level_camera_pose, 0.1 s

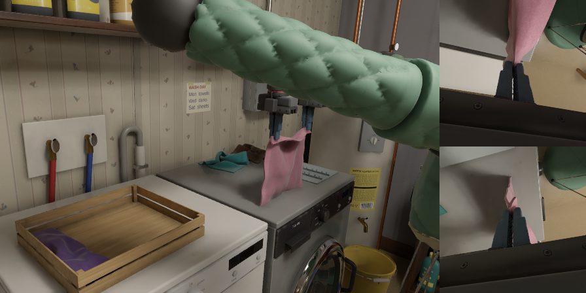R 311 216 1124, 0 100 0, 75 0 -67, 4. L 175 218 972, 0 100 0, 74 0 -67, 4. Base. Camera 449, 1 26 97, 100 -4 0
R578554531500600500575500433004 L544554493500600500574500433004 B500500500

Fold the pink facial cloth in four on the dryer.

R578554531500600500575500433005 L544554493500600500575501433005
